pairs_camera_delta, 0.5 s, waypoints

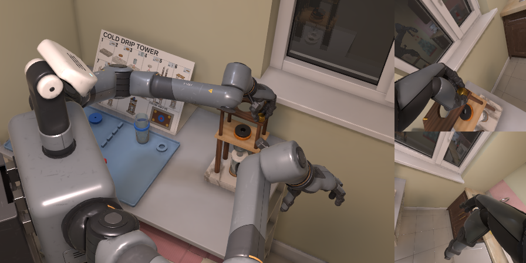R 251 153 1219, -3 69 72, 92 -27 30, 96, tips 17 -13 122, 29 106 123, 6 107 125, -18 107 121. L 196 -49 1657, -4 69 73, -81 40 -42, 17, tips 17 -31 123, 25 -65 125, 6 -63 124, -13 -40 62. Base. Camera 2315, 3 -69 -72

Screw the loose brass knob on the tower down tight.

R: position x=+1 y=+1 z=+0 | L: position x=+1 y=-1 z=+0 rotation rx=-1.7 ry=+38.8 rz=+40.8 grip=-15 thumb thumb_x=+1 thumb_y=-11 thumb_z=-3 index index_x=+0 index_y=+6 index_z=-1 middle middle_x=+0 middle_y=+4 middle_z=-2 ring ring_x=+0 ring_y=-1 ring_z=-4 | base forward=+0 left=+0 turn_left=+0.0
